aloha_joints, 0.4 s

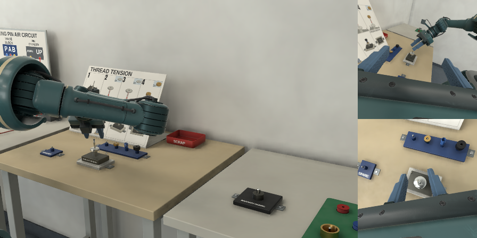R joints 61 58 -76 134 -142 73 62, 439 -165 107, 61 17 -77, 28 -96 1, 42. L joints 29 36 -8 94 -57 84 -59, 456 165 242, -3 -100 -7, -100 2 6, 110. Torso joints 418. Base. Camera -757 -913 574, 90 33 -29, 34 -94 -1
[0.509, 0.629, -0.146, 1.643, -0.994, 1.468, -1.024, 1.00, 1.071, 1.016, -1.329, 2.342, -2.486, 1.268, 1.084, 0.38, 0.418, 0.000, 0.000, 0.000]

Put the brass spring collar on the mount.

[0.510, 0.629, -0.146, 1.643, -0.994, 1.468, -1.023, 1.00, 1.176, 0.925, -1.309, 2.085, -2.342, 1.196, 0.925, 0.35, 0.418, 0.000, 0.000, 0.000]
